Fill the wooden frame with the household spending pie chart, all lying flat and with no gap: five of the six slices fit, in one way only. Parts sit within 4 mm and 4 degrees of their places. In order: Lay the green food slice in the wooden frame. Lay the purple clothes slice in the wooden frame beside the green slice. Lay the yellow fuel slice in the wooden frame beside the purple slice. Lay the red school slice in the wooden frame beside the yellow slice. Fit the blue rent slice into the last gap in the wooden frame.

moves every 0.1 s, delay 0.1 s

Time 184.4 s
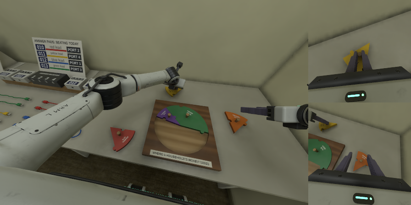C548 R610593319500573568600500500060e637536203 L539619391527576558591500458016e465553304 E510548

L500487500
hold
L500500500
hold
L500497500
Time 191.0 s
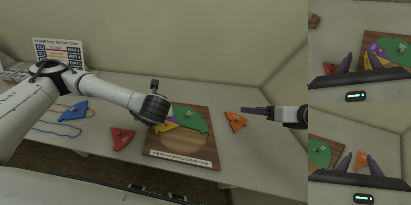C548 R610593319500573568600500500060e637536203 L496604321492583555599499516060e431542309 E510548

Re500499500 L469500480498483500500e495480500
L467501478497482500500e494480499
L465502477497482500500e492479498
L464504477498482499500e490478497
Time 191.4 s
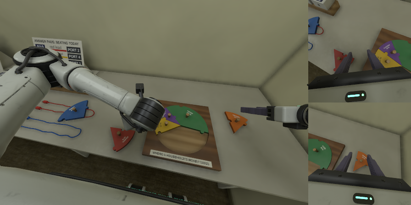C548 R610593319500573568600500500060e637536203 L482604313478585549591499542060e429534309 E510548

L465508478498482499500e488482497
L465512479498482500500e486494497
L469516484498486500500e484507496
L477519492498491500500e483511497
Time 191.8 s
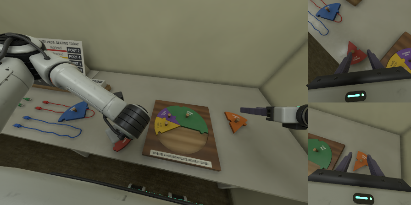C548 R610594319500573568600500500060e637536203 L466608303467586539576499565060e423528308 E510548

L487516498499495500500
L495508500
hold
hold
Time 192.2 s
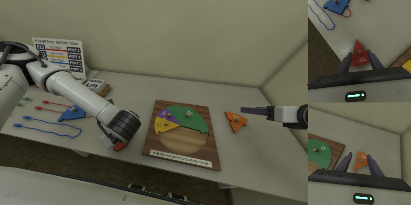C548 R610593319500573568600500500060e637536203 L459614301464587535570500572060e418532307 E510548

hold
L497509504500500500484
L494518507500500500474
L494519507
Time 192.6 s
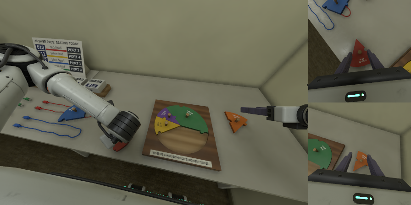C548 R610593319500573568600500500060e636536203 L458617302464587535570500572060e418533307 E510548

L496514505
L497507503
hold
hold
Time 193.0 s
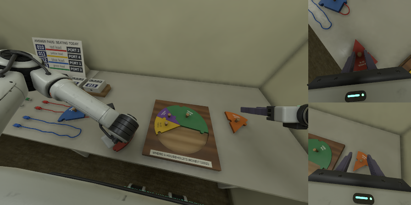C548 R610593319500573568600500500060e637536203 L456622304464586535570500572034e416536306 E510548

L501500500500500499465
hold
L500500500500500500500
hold
L500499500
L500494500
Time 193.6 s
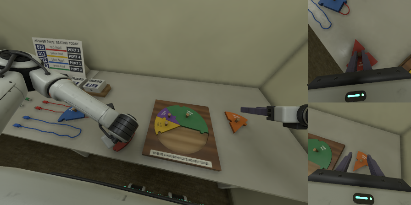C548 R610593319500573568600500500060e637536203 L456622304464587535570500572016e415536306 E510548

L500488500
L500483500
L500480499
L500487499
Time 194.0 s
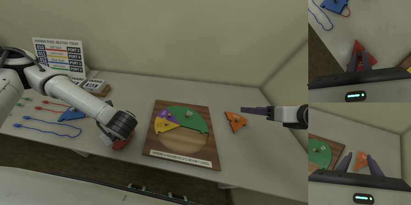C548 R610593319500573568600500500060e637536203 L456617304465587535570500572016e414533305 E510548

hold
hold
L502480502500501500500e500485498
L507463503500503500500e500474497
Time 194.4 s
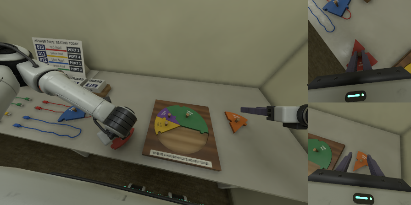C548 R610593319500573568600500500060e637536203 L456614304464587535570500572016e414532305 E510548

L521471508500509500500
L535487514500516501500
L542495517500519501500
L543498517500519500500
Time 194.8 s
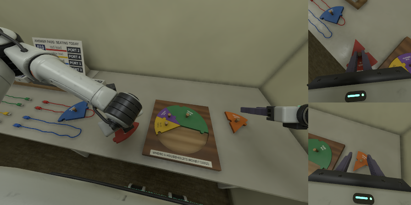C548 R610593319500573568600500500060e637536203 L466603307469587539579500561016e418524306 E510548

L542499515500519499500
L542499515500519499500e519496503
L540500513500519499500e517496502
L538500511500519499500e515497501
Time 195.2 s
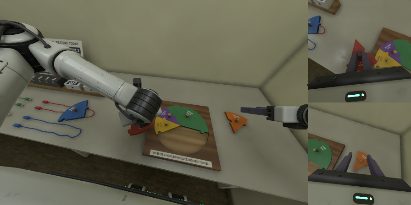C548 R610593319500573568600500500060e637536203 L485602314481587546593501536016e429522308 E510548

L535500508500519499500
L533499506501519499500
L531500503500519499500
L528500500500519499500
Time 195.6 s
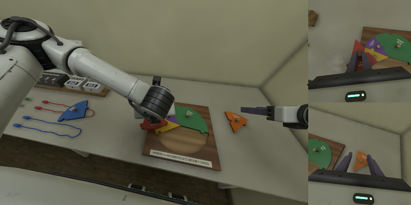C548 R610593319500573568600500500060e637536203 L501602318496587550600501507016e435522308 E510548

L524499497500518499500
L522500493500518500500
L520500490500519500500
L517500487500519500500e497498500
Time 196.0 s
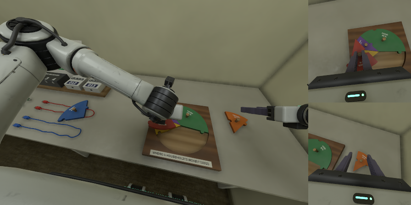C548 R610593319500573568600500500060e637536203 L512602317510587549598500479016e437522309 E510548

L514500485500519499500e495496499
L512500483500519499500
L511500482500518500500
L511501482500518500500
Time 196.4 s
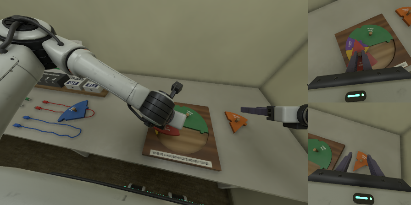C548 R610593319500573568600500500060e637536203 L519602311525586544587500451016e436521308 E510548

L511504482499519500500
L510508483499518500500
L507518488500512500500
L504527494500505500500e506516503
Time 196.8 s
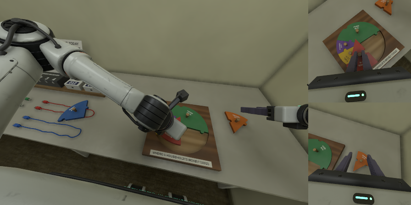C548 R610593319500573568600500500060e637536203 L524604303536587535570500428016e434523309 E510548

L501525498e506514502
L500518500e501512502
L500510500e501507501
L500503500500500500500
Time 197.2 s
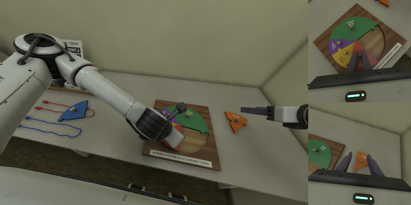C548 R610593319500573568600500500060e637536203 L525614301537587533566500425016e436529310 E510548

hold
hold
L499500500
L500501500
L500502500500501500500
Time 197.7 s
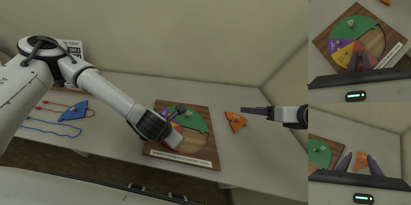C548 R610593319500573568600500500060e637536203 L524615301537587533566500425016e436530310 E510548

L500503500
L500505500
L500506500
L499505500
